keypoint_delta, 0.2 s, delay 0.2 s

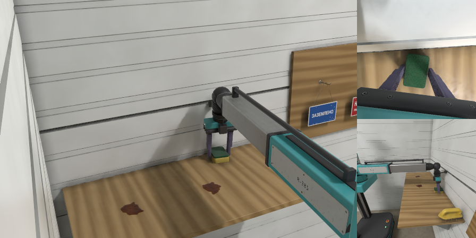R 137 667 1376, -3 99 16, 98 0 19, 72. Camera 691, -2 34 94, 100 5 0

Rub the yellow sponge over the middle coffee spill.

R500501499532500509469500497
